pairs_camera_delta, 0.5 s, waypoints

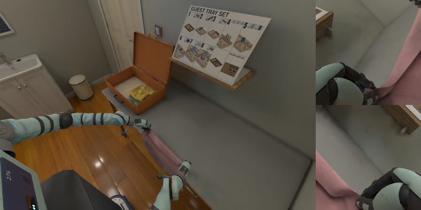R 149 328 756, 29 43 85, 57 -80 21, 0, tips 19 38 103, 18 47 106, 5 40 103. L -66 157 943, 42 59 69, -90 39 21, 0, tips 16 -41 102, 20 -50 107, 7 -44 105. Base. Camera 836, -7 -69 -72

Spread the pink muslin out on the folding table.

R: position x=+23 y=-6 z=+18 rotation rx=-1.2 ry=-0.5 rz=+0.6 thumb thumb_x=+0 thumb_y=+32 thumb_z=-22 index index_x=-3 index_y=-28 index_z=-16 middle middle_x=-1 middle_y=-8 middle_z=-5 | L: position x=+21 y=-8 z=+19 rotation rx=-0.1 ry=-0.8 rz=+0.7 thumb thumb_x=+1 thumb_y=-24 thumb_z=-15 index index_x=-5 index_y=+26 index_z=-13 middle middle_x=-3 middle_y=+9 middle_z=-5 | base forward=+0 left=+0 turn_left=+0.0
